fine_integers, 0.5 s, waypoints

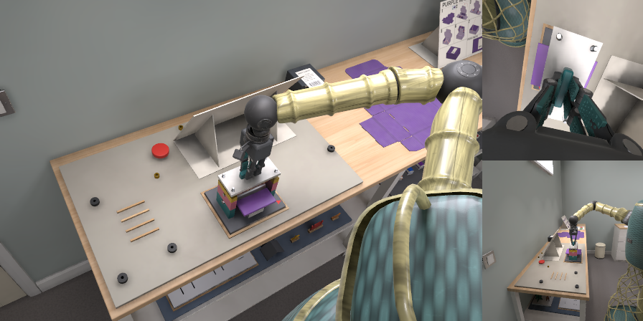R 587 -297 187, 0 0 -100, 99 -16 0, 16. Base. Camera 130 248 1097, 43 -46 -78, -65 -76 10
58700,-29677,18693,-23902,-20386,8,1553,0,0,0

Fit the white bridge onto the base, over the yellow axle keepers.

58609,-29687,17283,-23903,-20387,9,622,3,-4,-1
